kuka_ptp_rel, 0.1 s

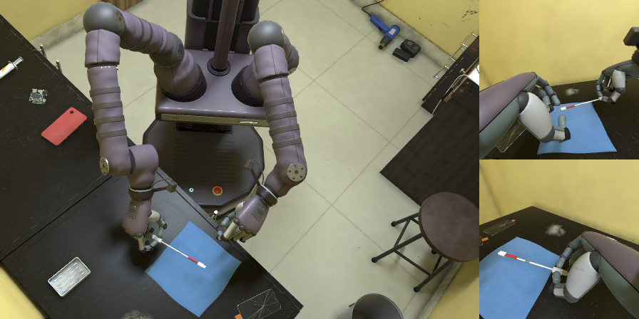R joints 20 24 17 99 123 -16 -105, 680 -188 58, 24 43 -87, 87 -50 -1, 0, tips 17 29 122, 17 52 123, 7 38 65, -9 37 57, -23 35 52. L joints 124 -50 110 94 108 55 -78, 669 -27 122, 18 -57 -80, -85 32 -42, 9, tips 16 -23 121, 16 -60 123, 7 -35 80, -9 -32 70, -22 -32 63. Torso joints 435. Camera 1080 -174 1282, -47 16 -87, 4 99 16

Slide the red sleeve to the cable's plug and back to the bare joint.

R: PTP_REL {A1 1.86, A2 0.75, A3 2.03, A4 -0.37, A5 1.12, A6 -0.05, A7 -2.80}
R: GRIP(0.0)
L: PTP_REL {A1 0.60, A2 -1.56, A3 0.68, A4 -1.42, A5 1.08, A6 -0.41, A7 0.32}
L: GRIP(9.1)
